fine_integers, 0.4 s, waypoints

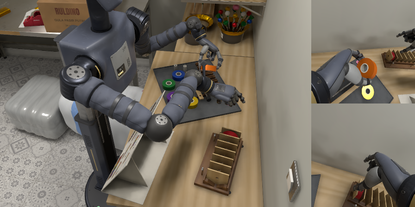R 549 155 244, 29 29 -91, 94 8 32, 61, tips 15 -5 124, 15 99 125, 6 43 74, -10 41 65, -22 39 59. L 381 363 245, 12 -66 -74, -94 -33 13, 70, tips 15 -4 125, 24 -89 125, 6 -89 125, -10 -42 56, -22 -42 51. Base. Camera 698 -834 1170, -33 64 -69, 90 43 -4
54868,15477,24379,20083,22926,6426,6102,1530,-504,12436,1484,9850,12522,635,4346,7405,-971,4066,6544,-2158,3930,5909,38135,36318,24465,21030,-14153,6822,7005,1525,-383,12467,2367,-8901,12548,644,-8875,12522,-1032,-4213,5592,-2174,-4166,5092,0,0,0

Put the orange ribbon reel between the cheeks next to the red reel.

51357,22716,32803,18965,24387,10755,6094,1537,-501,12439,1490,9844,12526,636,4347,7417,-970,4066,6610,-2133,3930,5848,47889,32377,29759,21702,-8977,8315,5562,1609,-2005,12454,2294,-7973,12548,647,-8159,12517,-1055,-4240,5567,-2132,-4163,5084,2,5,0
